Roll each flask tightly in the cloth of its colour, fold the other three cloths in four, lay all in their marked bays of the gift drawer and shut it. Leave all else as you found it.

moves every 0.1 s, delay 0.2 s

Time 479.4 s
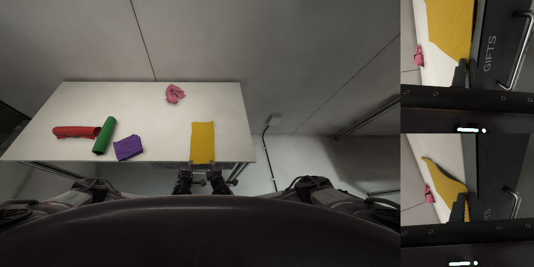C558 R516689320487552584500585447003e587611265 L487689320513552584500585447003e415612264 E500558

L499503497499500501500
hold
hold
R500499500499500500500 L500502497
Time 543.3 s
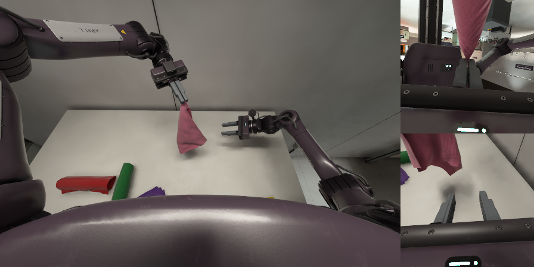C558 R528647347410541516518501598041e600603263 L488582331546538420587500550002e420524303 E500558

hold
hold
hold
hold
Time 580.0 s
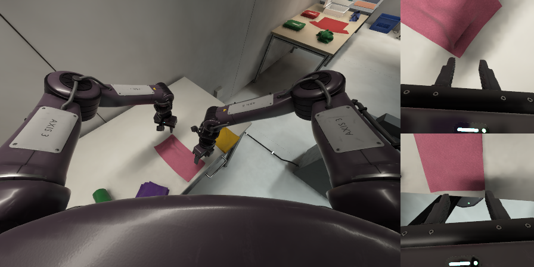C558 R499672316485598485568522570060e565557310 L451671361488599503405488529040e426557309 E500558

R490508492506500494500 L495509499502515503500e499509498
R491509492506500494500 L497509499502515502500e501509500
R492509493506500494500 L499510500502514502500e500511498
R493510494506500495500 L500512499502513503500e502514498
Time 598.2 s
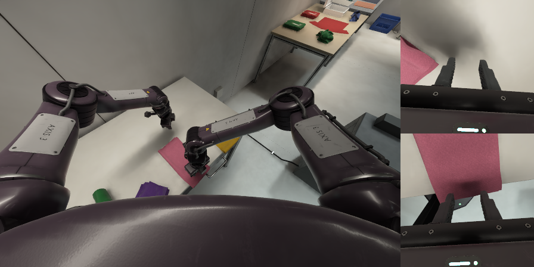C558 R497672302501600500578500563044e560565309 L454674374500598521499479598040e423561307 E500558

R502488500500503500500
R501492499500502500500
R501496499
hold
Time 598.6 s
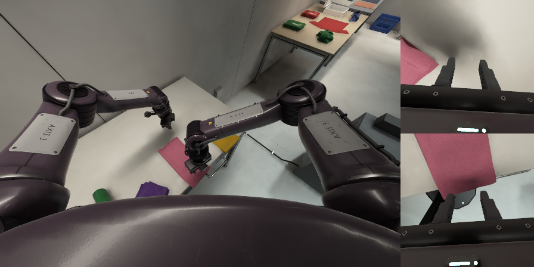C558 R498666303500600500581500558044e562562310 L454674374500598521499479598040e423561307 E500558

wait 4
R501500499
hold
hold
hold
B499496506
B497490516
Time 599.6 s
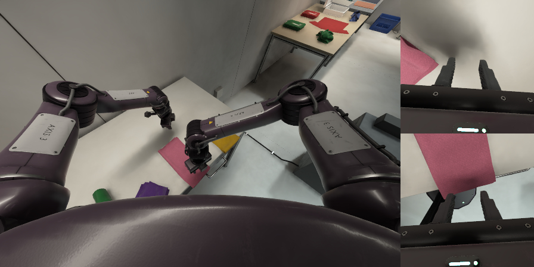C558 R498666303500600500581500558044e563562309 L455674374500598521499479598040e423561307 E500558

B496482527
R503499497 B495475537
B493469548
B492463556
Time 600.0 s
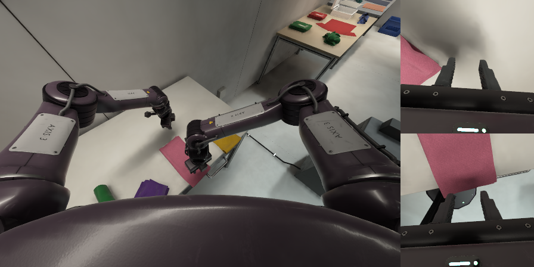C558 R499666303501600500581500558044e564562310 L455674374501598521499479598040e424561305 E500558

B492459563
B492455569
B491453572
B491451575
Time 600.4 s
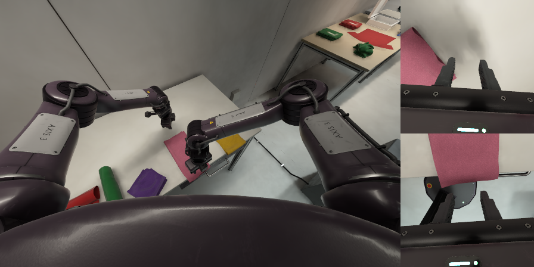C558 R499666303500600500581500558044e563562311 L455674374500598521499479598040e423561305 E500558

B491450576
B491451575
B491453573
B491456568
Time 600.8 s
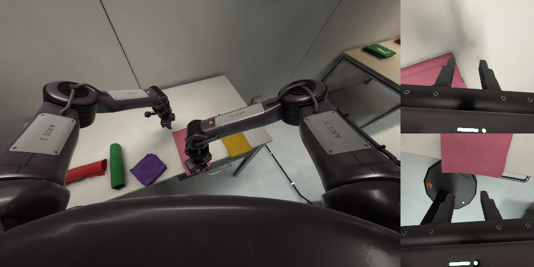C558 R498666303500600500581500558044e563562311 L455674374501598521499479598040e423561305 E500558

B492459562
B493464555
B494470547
B495476537
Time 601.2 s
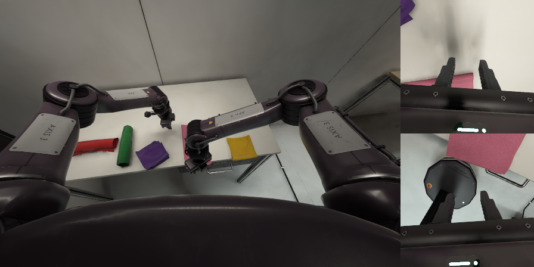C558 R498666303500600500581500558044e562562311 L454674374500598521499479598040e423561306 E500558

B496483527
B497490516
hold
hold
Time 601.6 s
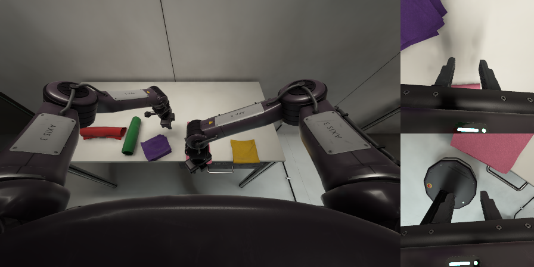C558 R498666303500600500581500558044e562562310 L454674374500598521499479598040e422561307 E500558

hold
hold
hold
hold
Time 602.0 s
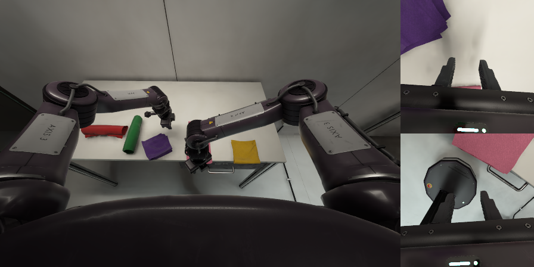C558 R498666303500600500581500558044e563562309 L455674374501598521499479598040e423561307 E500558

hold
R498500498500500501500
R493500496500500503500
R488500494499500505500
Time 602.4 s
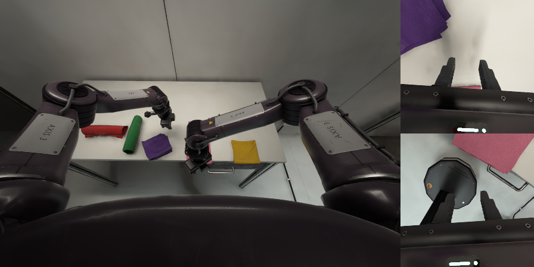C558 R498666303500600500581500558044e563562310 L454674374500598521499479598040e423561307 E500558

R483501492498501506500e503510498
R477500490498502509500e503516496
R471499488498502511500e505518495
R466498487498503513500e504519494
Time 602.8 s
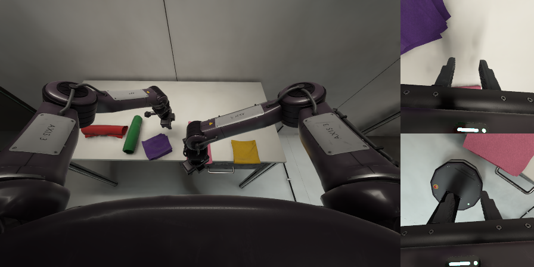C558 R491666300492600498582508557044e564566308 L455674374500598521499479598040e423561307 E500558

R463496488498504514500e505522492
R460493489498505516500e507525490
R459490492498508517500e508527488
R460487496499510517500e509529485
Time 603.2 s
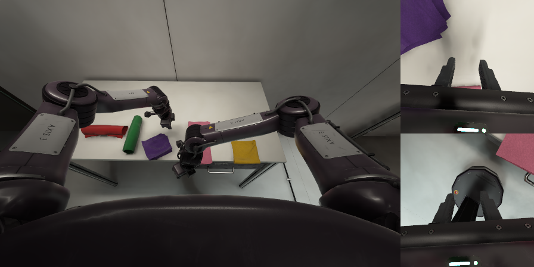C558 R475666295472596495581526553044e565576305 L455674374500598521499479598040e423561307 E500558

R461485500499511518500e509530483
R464483505498513518500e510530480
R469482509498516517500e510531477
R475483513499517516500e509531474
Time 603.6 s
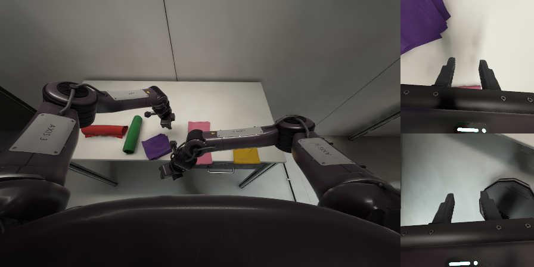C558 R457660295447585499578549539044e569589298 L455674374500598521499479598040e423561307 E500558

R481485514498518515500e509532470
R486485513498518514500e508531467
R492487512498518512500e507529464
R496488509497518511500e505527462
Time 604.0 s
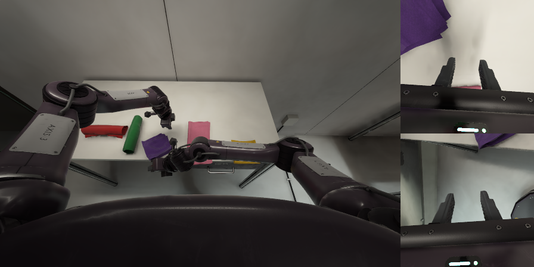C558 R447653301431571513572567517044e572603285 L455674374500598521499479598040e423561307 E500558

R500489506497517510500e504525459
R503490504496517510500e502523457
R505490503496516510500e500520455
R507489502495515509500e497517454
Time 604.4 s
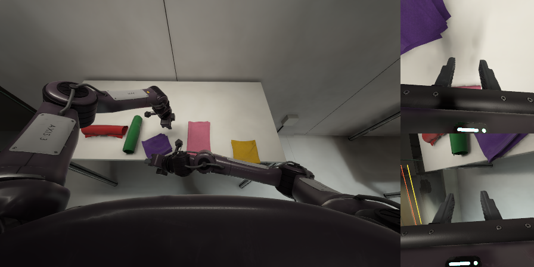C558 R445648305426560529562578495044e574615266 L455674374500598521499479598040e423561307 E500558

R509487503495515510500e494514453
R510486506495515511500e492511453
R513486508495516511500e489508453
R517488511496516511500e488505453
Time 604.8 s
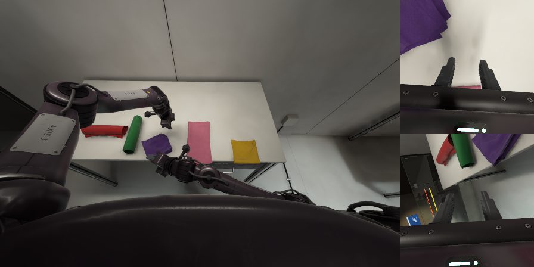C558 R448643307426552542546585475044e572621245 L454674374500598521499479598040e423561308 E500558

R522490513496516510500e487501453
R529495513496517508500e486497454
R535501513497518506500e487494456
R540507511497518504500e487492458
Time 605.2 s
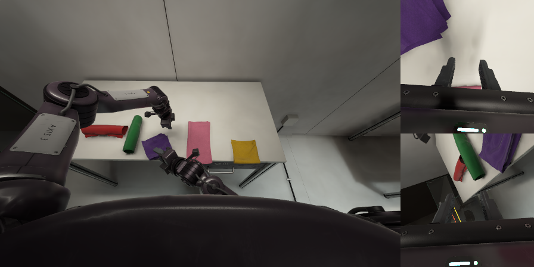C558 R457638313430544556524588460044e567622224 L454674375500598521499479598040e423561308 E500558

R543511508497517502500e487489460
R546514505497517500500e487487463
R548517501496516498500e488486467
R548518497496515496500e489485470
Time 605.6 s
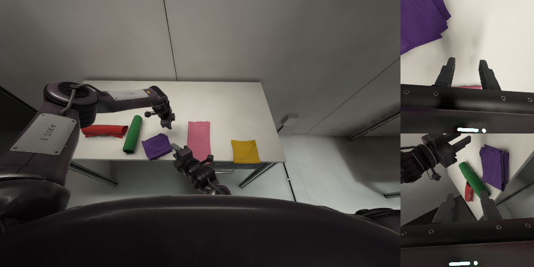C558 R475642317445545571508587451044e562617205 L454674375500598521499479598040e423561308 E500558

R547519494496514495500e490484473
R546519491497513495500e490484476
R543518488497512495500e491485478
R539515487497510495500e492486482
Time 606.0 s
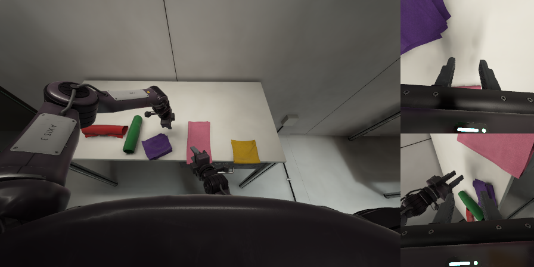C558 R496651316465552578501583445044e558609192 L454674375500598521499479598040e423561308 E500558

R535513487497508494500e493487485
R530511488497507495500e493489488
R525509489497506496500e494492491
R520507491498505497500e496494494
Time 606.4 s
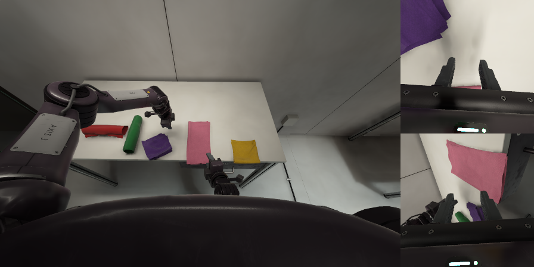C558 R513658311481558579500581441044e555603185 L454674375500598521499479598040e423561308 E500558

R514504493499503497500e497496496
R508502495499502498500e497498498
hold
hold
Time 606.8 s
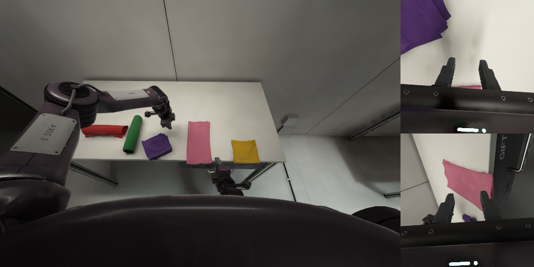C558 R520660307488561578500579439044e554600182 L454674375500598521499479598040e423561308 E500558

R500500499
hold
L501499498500500500504
L501497496500498500500
L502495494500495500500
L504491490500490500500
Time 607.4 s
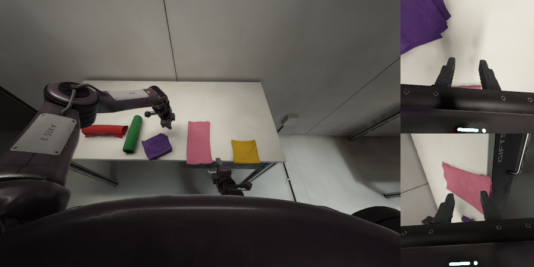C558 R521661307489561578499579438044e554600182 L455674374500598521498479598040e423561308 E500558

L506488486500486500500
L506486484500484500500
L507486482500483500500
L507485482500482500500
